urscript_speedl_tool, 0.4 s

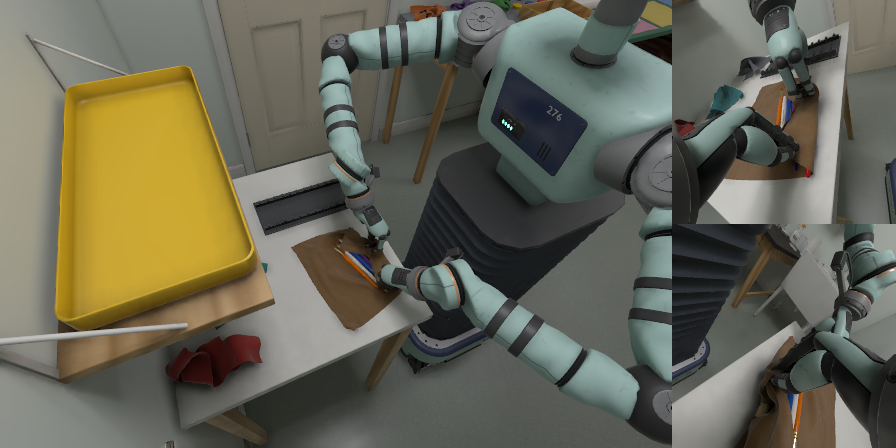R 112 676 444, 2 100 -2, 57 -3 -82, 0, tips 12 33 104, 18 43 105, 3 41 104. L 147 689 349, 9 97 24, 94 0 -35, 0, tips 13 -37 104, 21 -39 105, 4 -39 105. Base. Camera 709, 2 80 59, 100 -3 0

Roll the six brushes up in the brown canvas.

speedl(in_tool([-0.005, 0.038, -0.002, -0.19, 0.00, 0.00]), a=5) # right
rq_move(255) # right
set_thumb([0.000, 0.000, 0.000]) # right
set_index([0.000, 0.000, 0.000]) # right
set_middle([0.000, 0.000, 0.000]) # right
speedl(in_tool([0.000, 0.000, 0.000, 0.00, 0.00, 0.00]), a=5) # left
rq_move(255) # left
set_thumb([0.000, 0.000, 0.000]) # left
set_index([0.000, 0.000, 0.000]) # left
set_middle([0.000, 0.000, 0.000]) # left
set_base([0.000, 0.000, 0.000])
